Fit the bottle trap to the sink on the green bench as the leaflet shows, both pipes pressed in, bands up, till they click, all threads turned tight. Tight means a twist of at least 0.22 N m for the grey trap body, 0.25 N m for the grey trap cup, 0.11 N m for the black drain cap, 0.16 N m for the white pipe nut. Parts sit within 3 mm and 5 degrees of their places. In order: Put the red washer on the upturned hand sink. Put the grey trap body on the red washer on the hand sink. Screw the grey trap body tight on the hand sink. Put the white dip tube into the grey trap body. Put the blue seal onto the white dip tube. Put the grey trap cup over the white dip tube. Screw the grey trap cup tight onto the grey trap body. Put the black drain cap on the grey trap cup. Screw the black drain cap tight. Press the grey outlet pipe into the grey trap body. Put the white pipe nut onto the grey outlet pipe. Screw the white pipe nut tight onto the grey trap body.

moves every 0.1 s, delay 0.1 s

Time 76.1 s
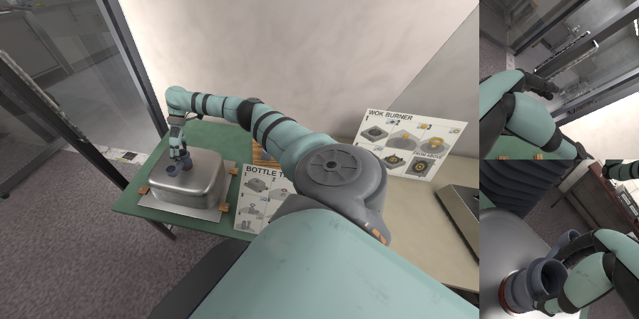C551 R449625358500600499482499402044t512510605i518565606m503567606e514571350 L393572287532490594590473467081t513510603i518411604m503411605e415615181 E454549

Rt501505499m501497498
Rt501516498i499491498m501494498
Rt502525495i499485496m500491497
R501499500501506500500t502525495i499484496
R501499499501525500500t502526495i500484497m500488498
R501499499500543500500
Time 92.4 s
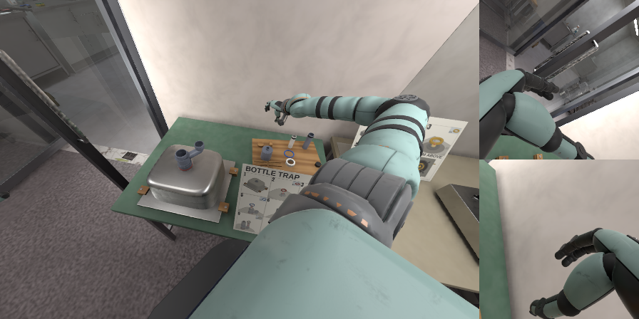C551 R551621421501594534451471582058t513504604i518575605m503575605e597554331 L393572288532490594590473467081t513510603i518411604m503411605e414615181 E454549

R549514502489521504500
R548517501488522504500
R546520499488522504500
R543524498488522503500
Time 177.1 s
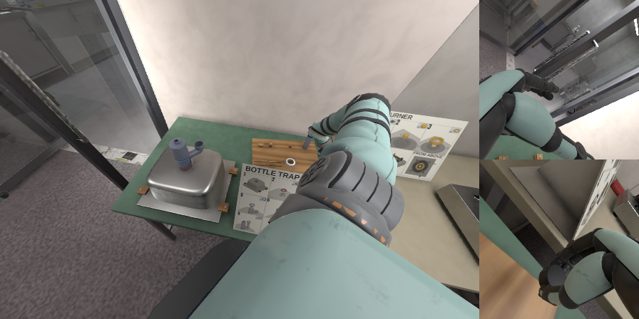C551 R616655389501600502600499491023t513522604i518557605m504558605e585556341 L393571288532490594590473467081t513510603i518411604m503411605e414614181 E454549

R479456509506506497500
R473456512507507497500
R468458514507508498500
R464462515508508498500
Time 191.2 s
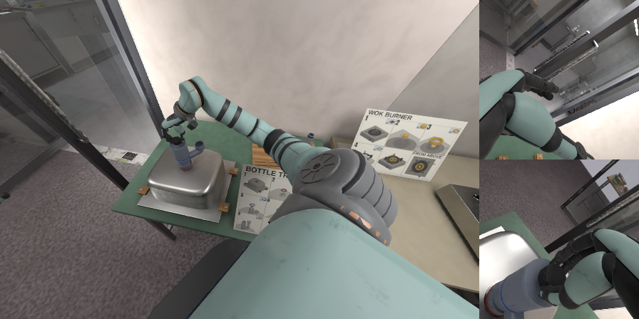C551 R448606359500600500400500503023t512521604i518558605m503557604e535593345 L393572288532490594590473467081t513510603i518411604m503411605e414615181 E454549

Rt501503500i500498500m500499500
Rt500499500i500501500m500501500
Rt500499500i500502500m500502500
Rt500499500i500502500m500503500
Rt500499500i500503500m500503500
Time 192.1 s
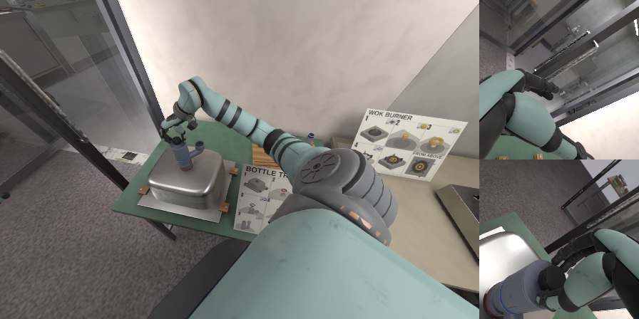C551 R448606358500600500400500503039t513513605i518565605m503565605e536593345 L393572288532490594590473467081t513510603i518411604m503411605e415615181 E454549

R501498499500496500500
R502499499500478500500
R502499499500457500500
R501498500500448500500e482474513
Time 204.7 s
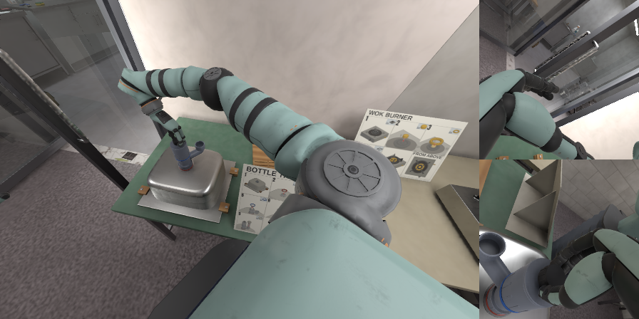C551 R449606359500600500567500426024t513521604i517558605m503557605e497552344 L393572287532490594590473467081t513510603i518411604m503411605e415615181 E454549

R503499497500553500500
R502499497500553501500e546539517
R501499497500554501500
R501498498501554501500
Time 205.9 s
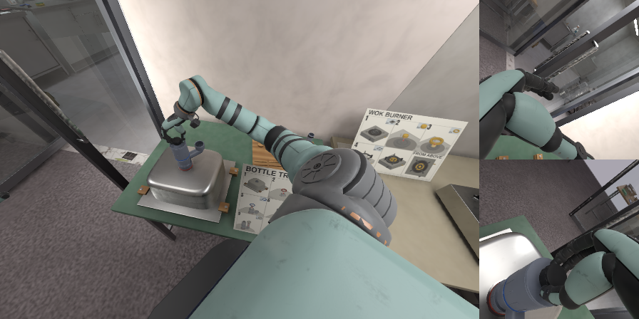C551 R449607358501600499401501511024t512522604i518558605m503558605e537593345 L393572288532490594590473467081t513510603i518411604m503411605e414615181 E454549

hold
hold
hold
Rt501506499i500496500m500499500
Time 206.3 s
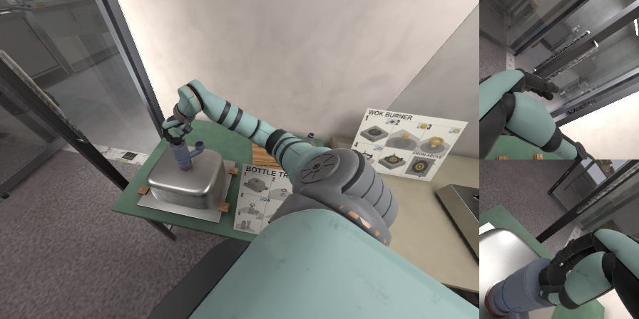C551 R448607358500600500402500520024t513522604i518558605m503558605e537593345 L393572288532490594590473467081t513510603i518411604m503411605e414615181 E454549

Rt499500500i500499500m500501500
Rt500499500i500501500
Rt500499500i500502500m500502500
Rt501499500i500503500m500502500
Rt501498500i500503500m500503500
Rt501493500i500505500m500506500
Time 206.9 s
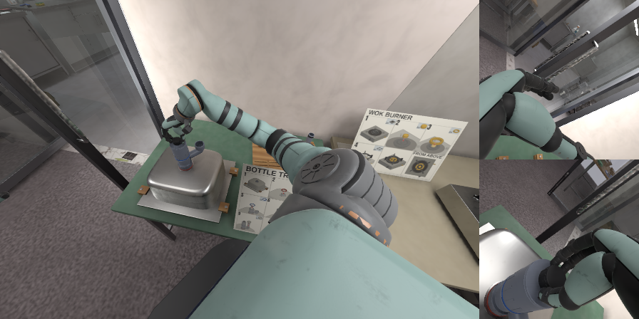C551 R448606358500600500402500520029t512519604i518561605m503560605e537593345 L393572288532490594590473467081t513510603i518411604m503411605e415615181 E454549

hold
Rt500496500
Rm501501500
R501499499500488500500
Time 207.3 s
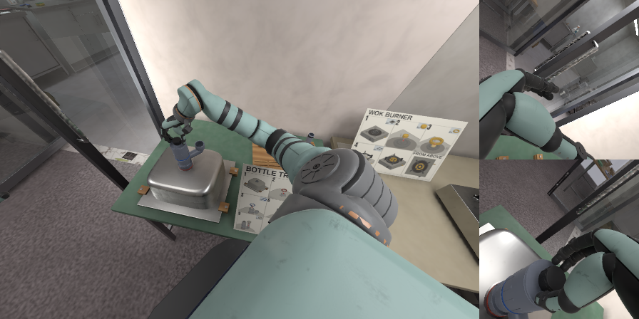C551 R448606358500600500402500520040t512513604i518565605m503566605e537593345 L393572288532490594590473467081t513510603i518411604m503411605e415615181 E454549

R501499499500467499500
R502499500500453499500
R502499500500448500500
R501498500499447501500
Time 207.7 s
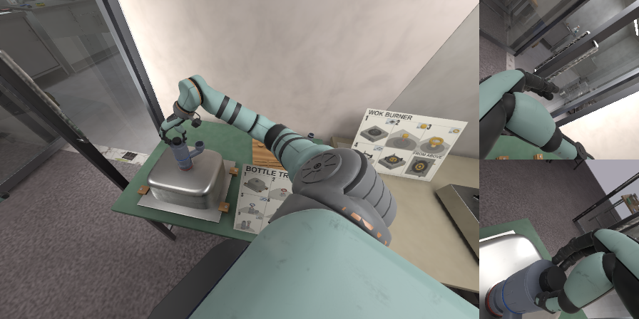C551 R449607358501600501405501468040t512513604i518565605m504566605e534585349 L393572288532490594590473467081t513510603i518411604m503411605e414615181 E454549

R501497500499448500500e470468510
R501497499500448500500
R501498499500447500500
R501498500500447500500
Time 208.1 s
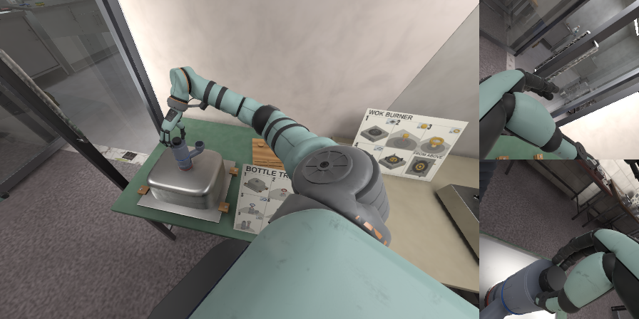C551 R449607358500600500457500409040t512513604i518565605m504566605e520570352 L393572287532490594590473467081t513510603i518411604m503411605e415615181 E454549

R501498500501448500500
R501497499501448500500
R501497500501447500500
R501497500501447500500
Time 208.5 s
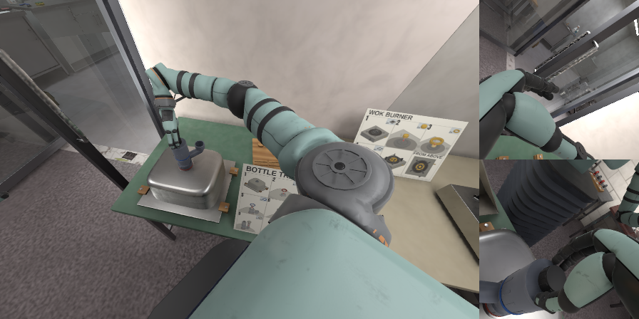C551 R449607358499600499535500406040t512513604i518565605m504566605e501554347 L393572287532490594590473467081t513510603i518411604m503411605e415615181 E454549

R501498500501447499500
R501499500502447499500
R501499499502447499500
R502499499501447499500e500484498
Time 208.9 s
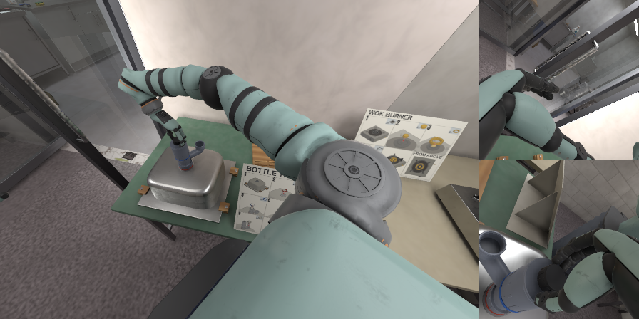C551 R449606359499600499592500460040t512513604i518565605m504566605e492545341 L393572287532490594590473467081t513510603i518411604m503411605e415615181 E454549

R502499500500447500500
R501499500500447500500
R501499499501448500500
R500498499500449500500e519488510
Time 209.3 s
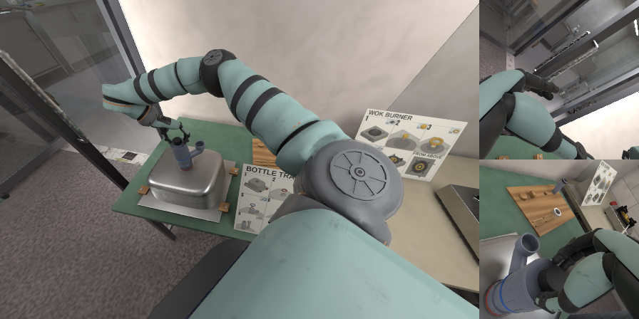C551 R449607359500600499592500539040t512513604i518565605m504566605e497537344 L393572287532490594590473467081t513510603i518411604m503411605e415615181 E454549

R500498499500449500500
R501499499500461500500
R501498499500482500500
R501498500
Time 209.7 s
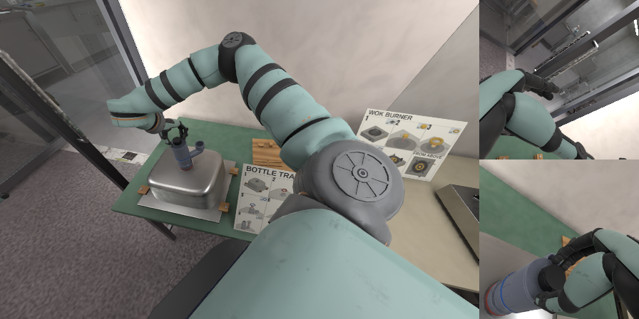C551 R448606359501600500550500587040t512513604i518565605m504566605e504534347 L393572287532490594590473467081t513510603i518411604m503411605e415615181 E454549

hold
hold
hold
hold
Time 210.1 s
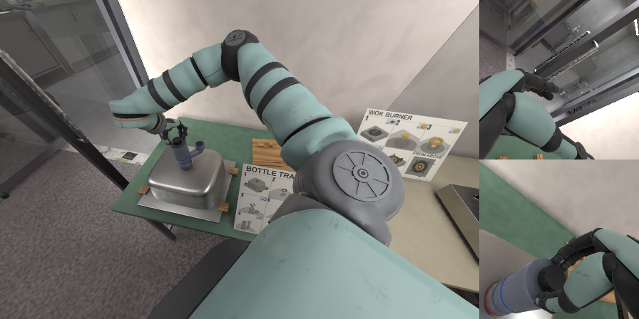C551 R448606359501600500549500587040t512513604i518565605m504566605e505534347 L393572287532490594590473467081t513510603i518411604m503411605e415615181 E454549

R502499500
hold
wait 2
Rt500506500i500495500m500494500
Rt500512500i500489500m500489500
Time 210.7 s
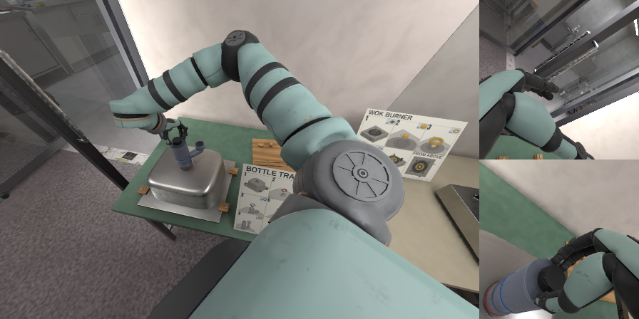C551 R449607359501600500549500587038t512514604i518564605m504564605e505534347 L393572287532490594590473467081t513510603i518411604m503411605e415615181 E454549

Rt500512500i500488500m500488500
Rt501507499i499496499m500498499
Rt501514496i499493498m500498498
Rt502524491i499487495m500495497
R502498500500511501500t502525491i499485495m500493497
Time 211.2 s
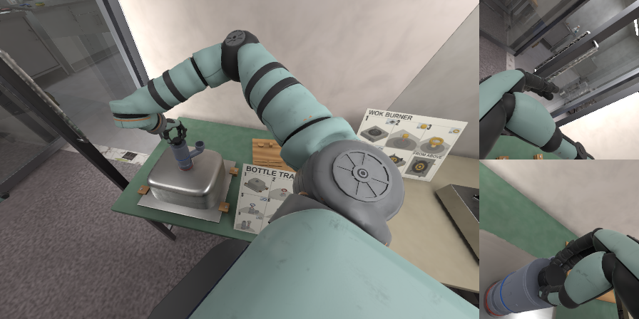C551 R448607359501600500549500587023t513522604i518557605m504557605e505534347 L393572287532490594590473467081t513510603i518411604m503411605e415615181 E454549

R503498501500532501500t503526490i499483494m500491497
R503498501500548500500
R503499500500554500500
R503499499500556500500
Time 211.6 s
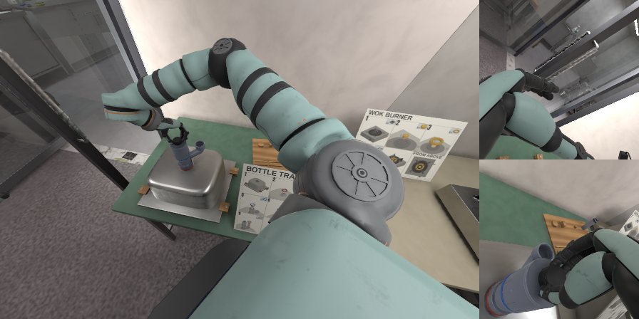C551 R449607359500600500591500541022t512522604i518556605m503556604e497538343 L393572287532490594590473467081t513510603i518411604m503411605e415615181 E454549

R503498499500556500500e484523492
R503498499500556500500
R503498498500555500500
R503498498500555500500
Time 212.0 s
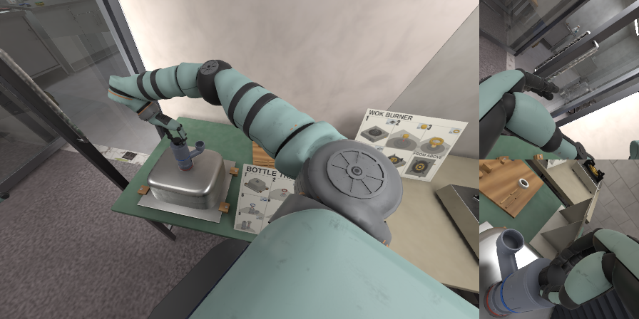C551 R449607359500600500591500458022t513522604i518556605m503556605e492547341 L393572287532490594590473467081t513510603i518411604m503411605e415615181 E454549

R503499497500555500500
R503499497500555500500
R502499497500555501500
R502499497500555501500e545536519
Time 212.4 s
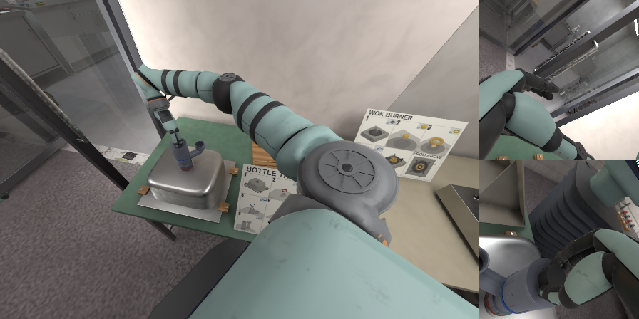C551 R449607358500600500530500404022t513522604i518556605m503556604e504556348 L393572287532490594590473467081t513510603i518411604m503411605e415615180 E454549

R501499497500555501500
R501498498500551501500
R501498498500542501500
R500498498500531501500
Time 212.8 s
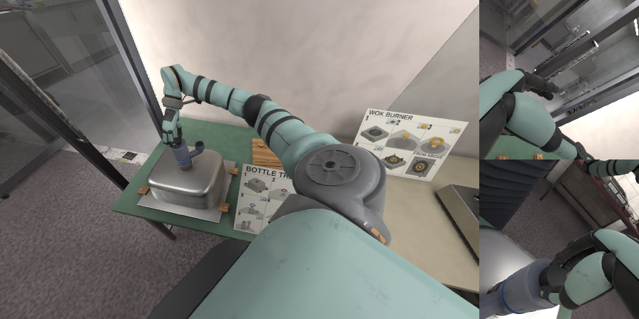C551 R449607358501600500457501410022t511522604i518556605m503556605e522572352 L393572287532490594590473467081t513510603i518411604m503411605e415615181 E454549

R500498498500522502500
R500498499500517501500e510516497
R499498499500515501500
R499498499500515501500
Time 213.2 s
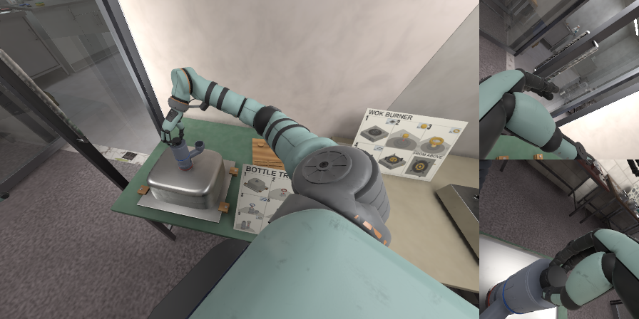C551 R449607358500600500433500426022t509522604i518556605m503557605e528579351 L393571287532490594590473467081t513510603i518411604m503411605e414615181 E454549

R500498499500515500500
R499498499501515500500
R499498499501515500500t509526490i499485495
R499498500500512501500
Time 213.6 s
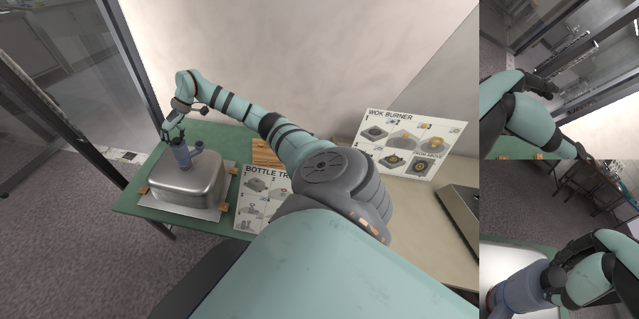C551 R449607358500600500418500443022t508522604i518555605m503557605e532583350 L393571288532490594590473467081t513510603i518411604m503411605e414615181 E454549

R499498500
Rt511526490
hold
hold
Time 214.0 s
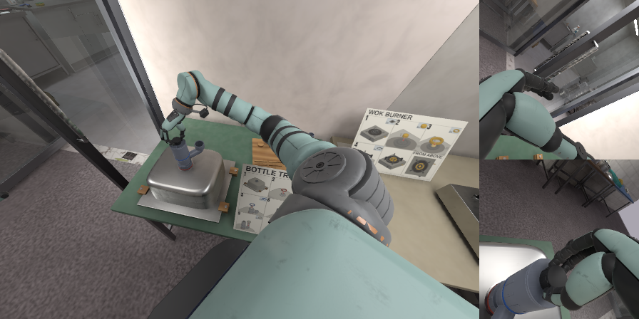C551 R449607358499600500415499447022t509522604i519555605m503557605e532584350 L393571288532490594590473467081t513510603i518411604m503411605e414615181 E454549

R500498499501505500500
R500498499501510500500
R499498499501512500500
R499498500500511500500t513526490
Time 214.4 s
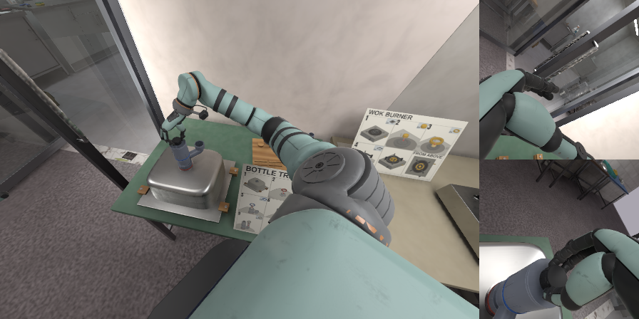C551 R449607358500600500410500457021t507522604i519555605m503557605e534585349 L393571288532490594590473467081t513510603i518411604m503411605e414615181 E454549

R499498500500507500500
hold
Rt515527490
hold
Rt512521493i498488496m500494498
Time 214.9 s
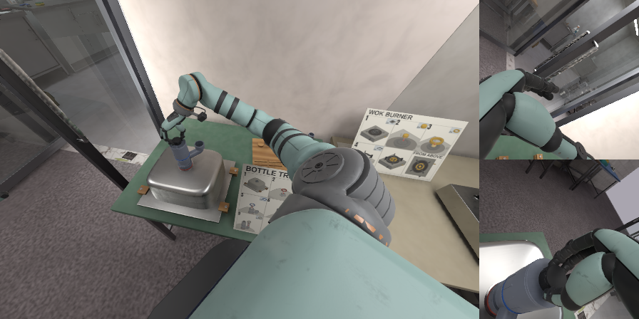C551 R449607358500600500407500462022t507522604i519556605m503557605e535586349 L393571287532490594590473467081t513510603i518411604m503411605e414615181 E454549

Rt504507499i499496499m500498500
Rt500499500i500501500m500501500
Rt500499500i500501500m500501500
Rt501499500i500502500m500502500
Rt501499500i500502500m500503500
Rt502494500i500506500m500506500
Rt504488500i499511500m500511500
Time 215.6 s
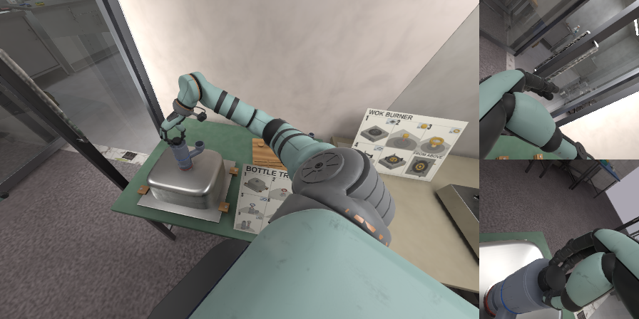C551 R449607358500600500407500463028t507519604i520558605m503560605e535586348 L393572287532490594590473467081t513510603i518411604m503411605e415615181 E454549

Rt505488500i499511500m500510500
Rt504493500i499507500m500506500
Rt502498500i499503500
hold
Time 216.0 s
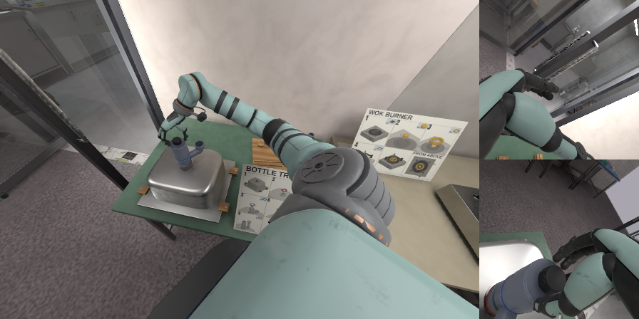C551 R449607358500600500407500463050t512507604i518570605m503570605e535586349 L393572287532490594590473467081t513510603i518411604m503411605e415615181 E454549

R501496499
R501484499
R501471499
R502464500501496501500t501500500
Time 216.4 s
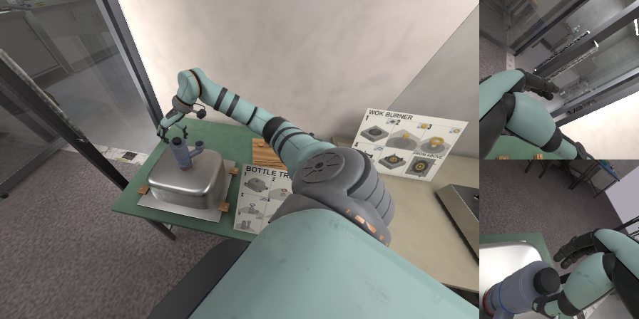C551 R449600358500600500407500463050t512508604i518570605m503571605e534583350 L393571287532490594590473467081t513510603i518411604m503411605e414615181 E454549

R503464503502491502500
R508474510504484504500
R514485518507477505500
R518493523509474505500
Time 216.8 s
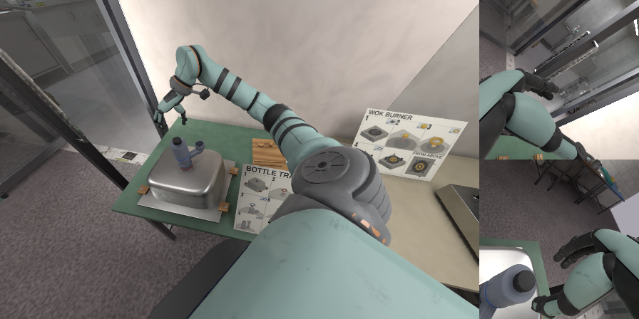C551 R452589363494600506418498442050t513508604i518570605m503571605e535574354 L393572287532490594590473467081t513510603i518411604m503411605e415615181 E454549

R520497526511474504500
R522499528512475503500
R524499528513475501500
R527500528513475499500
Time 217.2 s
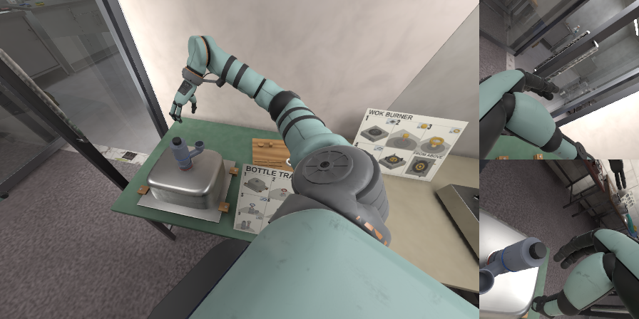C551 R461589376484597519447508416050t513508604i518570605m503571605e538565356 L393571287532490594590473467081t513510603i518411604m503411605e414615181 E454549

R529500529514475498500
R531501530515475496500
R534502529515476494500
R536502528514477492500
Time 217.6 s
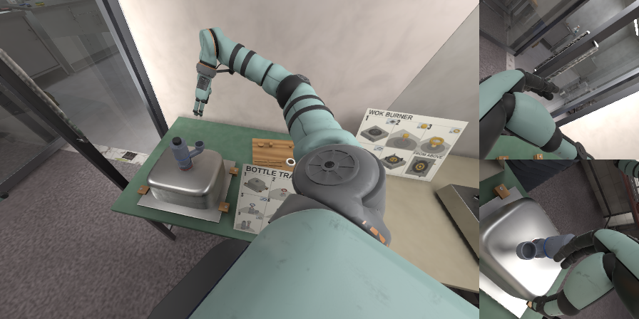C551 R474590390479593532482528406050t513508604i518570605m503571605e542555357 L393571287532490594590473467081t513510603i518411604m503411605e415615181 E454549

R537502528514477490500
R539503528514477488500
R541504526513478486500
R543504525511478485500
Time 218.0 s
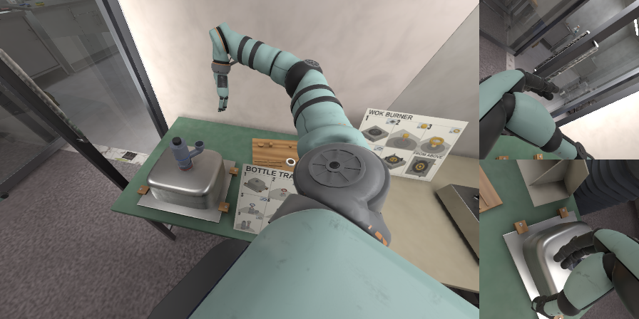C551 R491592403481589542520546413050t513508604i518570605m503571605e546547356 L393571287532490594590473467081t513510603i518411604m503411605e414615181 E454549

R544504524510478484500
R546504522509478482500
R547505520507478481500
R548505518505479481500
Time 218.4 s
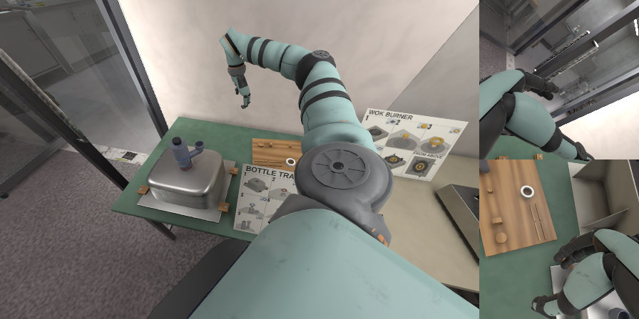C551 R512595414488587548558545432050t513508604i518570605m503571605e551542355 L393571287532490594590473467081t513510603i518411604m503411605e414615181 E454549

R549506517503479481500
R549507515501478482500
R550508513500478482500
R551509510498478482500
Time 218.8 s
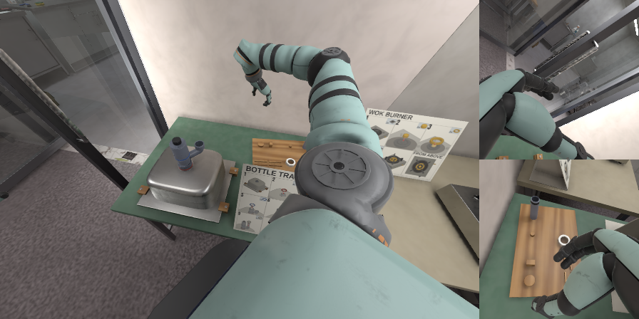C551 R534599421496589546586526457050t513508604i518570605m503571605e558541353 L393571287532490594590473467081t513510603i518411604m503411605e414615181 E454549

R551509508496478483500
R551510507495478484500
R551511505494477485500
R551512503492476487500
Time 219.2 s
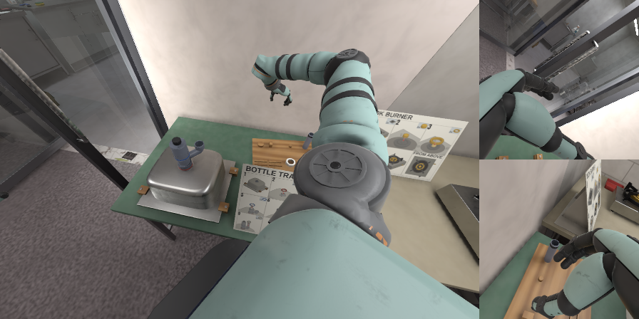C551 R557604425503592539599501488050t513508604i518570605m503571605e568541350 L393571287532490594590473467081t513510603i518411604m503411605e414614181 E454549

R550513500491476488500
R549515499490476490500
R548517497489476492500
R548519495489475494500
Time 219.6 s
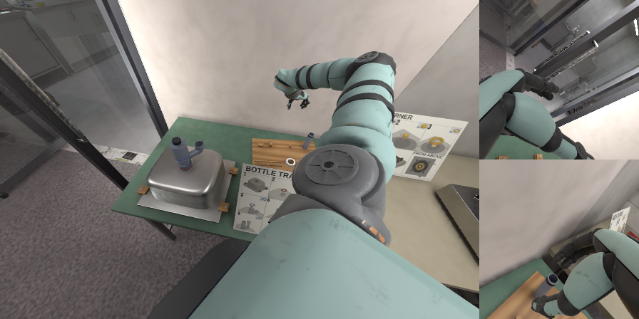C551 R579612424507597525596487525050t513508604i518570605m503571605e577540345 L393571287532490594590473467081t513510603i518411604m503411605e414614181 E454549

R546522494489474496500
R543525493489474498500
R540528492489474500500
R534532492490475501500
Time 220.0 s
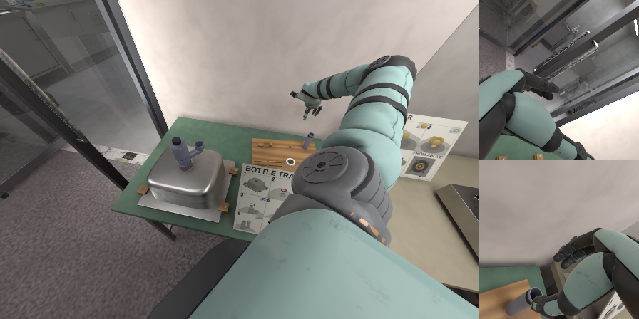C551 R598623422504600509578491562050t513508604i518570605m503571605e583540341 L393571288532490594590473467081t513510603i518411604m503411605e414614181 E454549

R528534493492477502500
R518530495495482502500
R509524497497488502500
R503513498499494501500
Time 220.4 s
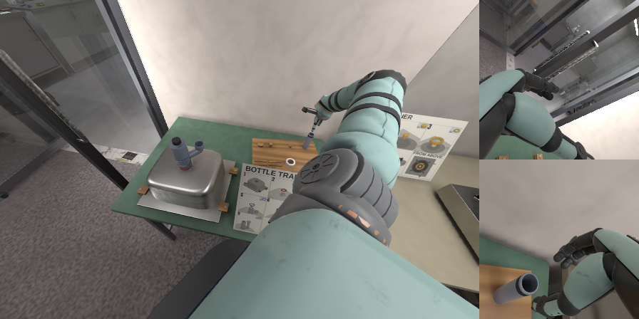C551 R607637419500600500558500581050t513508604i518570605m503571605e583548342 L393571288532490594590473467081t513510603i518411604m503411605e414614181 E454549

R501503499
hold
hold
hold
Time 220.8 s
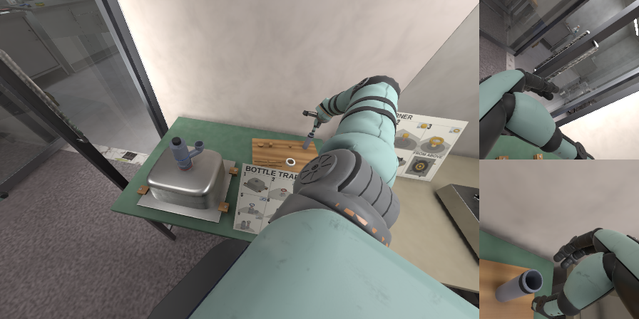C551 R607638420500600500557500582050t513508604i518570605m503571605e583550342 L393571288532490594590473467081t513510603i518411604m503411605e414614181 E454549

hold
R499498498
hold
hold
R500510501
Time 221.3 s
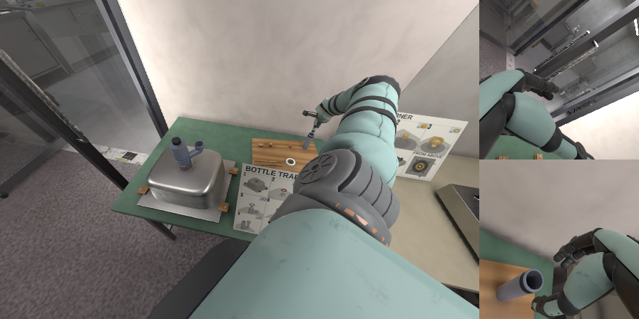C551 R607638419500600500557500582050t513508604i518570605m503571605e583549342 L393571288532490594590473467081t513510603i518411604m503411605e414614181 E454549

R502521504500500501500
R502523504
R501519503
R500515501
